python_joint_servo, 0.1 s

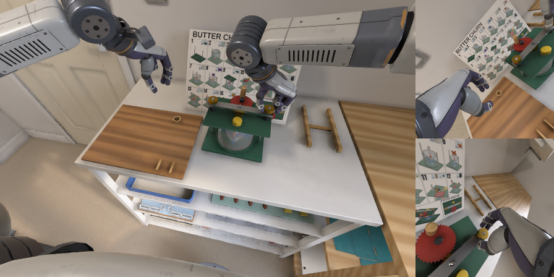R joints 111 12 -110 89 88 -105 139, 558 -75 178, 0 0 -100, 38 -93 0, 30, tips 16 24 124, 24 69 125, 6 70 126, -10 43 57, -22 41 52. L joints 102 65 -86 115 81 -70 35, 532 240 231, 0 0 -100, -95 32 0, 30, tips 15 -24 124, 24 -69 125, 6 -70 126, -10 -40 66, -21 -39 59. Torso joints 645. Base. Head 12 51. Camera 125 16 531, 62 13 -77, 21 -98 0
right.servo_j([1.945, 0.201, -1.913, 1.555, 1.533, -1.824, 2.427])
right.gripper.move(0.030)
right.move_thumb(0.016, 0.024, 0.124)
right.move_index(0.024, 0.069, 0.125)
right.move_middle(0.006, 0.070, 0.126)
right.move_ring(-0.010, 0.043, 0.057)
right.move_little(-0.022, 0.041, 0.052)
left.servo_j([1.788, 1.126, -1.509, 2.015, 1.408, -1.224, 0.618])
left.gripper.move(0.030)
left.move_thumb(0.015, -0.024, 0.124)
left.move_index(0.024, -0.069, 0.125)
left.move_middle(0.006, -0.070, 0.126)
left.move_ring(-0.010, -0.040, 0.066)
left.move_little(-0.021, -0.039, 0.059)
torso.move(0.645)
base.move(0.000, 0.000, 0.000)
head.move(0.208, 0.882)

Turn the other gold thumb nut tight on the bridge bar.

right.servo_j([1.961, 0.258, -1.910, 1.663, 1.441, -1.738, 2.273])
right.gripper.move(0.031)
right.move_thumb(0.015, 0.024, 0.124)
right.move_ring(-0.010, 0.041, 0.064)
right.move_little(-0.022, 0.039, 0.056)
left.servo_j([1.789, 1.125, -1.509, 2.017, 1.407, -1.226, 0.620])
left.gripper.move(0.031)
left.move_thumb(0.015, -0.025, 0.124)
left.move_index(0.024, -0.070, 0.125)
left.move_middle(0.006, -0.070, 0.125)
left.move_ring(-0.009, -0.040, 0.065)
